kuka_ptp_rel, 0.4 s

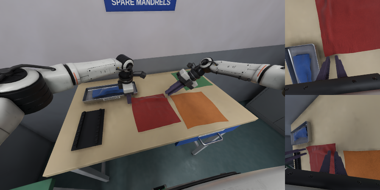R joints 91 55 -108 70 -44 60 -166, 572 -282 893, 17 60 -78, -22 -75 -62, 14. L joints 93 -2 -104 54 -85 78 -32, 571 -19 882, 10 1 -99, -99 -3 -10, 20. Torso joints 351. Base. Head -12 44. Camera 150 -17 1324, 70 -15 -69, -21 -98 0

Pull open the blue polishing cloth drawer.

R: PTP_REL {A1 10.75, A2 6.51, A3 -5.18, A4 12.64, A5 -11.74, A6 -2.76, A7 21.45}
L: PTP_REL {A1 4.42, A2 3.77, A3 0.38, A4 5.18, A5 3.94, A6 2.76, A7 0.51}
